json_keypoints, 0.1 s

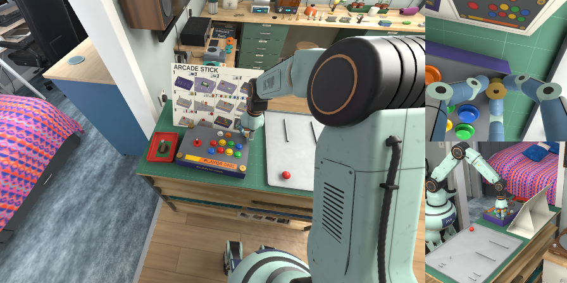R 500 122 76, 0 0 -100, -34 -94 0, 20, tips 0 -18 146, 16 9 146, -15 9 146. Base. Camera 43 220 673, 56 7 -83, 13 -99 0
{"arm": {"points": [500.3, 121.7, 196.2, 507.1, 140.8, 76.2, 493.3, 103.2, 76.2], "thumb": [0.0, -18.5, 146.2], "index": [15.8, 8.7, 146.2], "middle": [-15.2, 9.1, 146.3]}, "base": [0.0, 0.0, 0.000]}

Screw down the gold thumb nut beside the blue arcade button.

{"arm": {"points": [500.3, 121.7, 197.2, 509.7, 142.2, 77.2, 490.7, 101.7, 77.2], "thumb": [0.0, -21.4, 146.2], "index": [18.8, 10.7, 146.2], "middle": [-18.2, 10.0, 146.3]}}
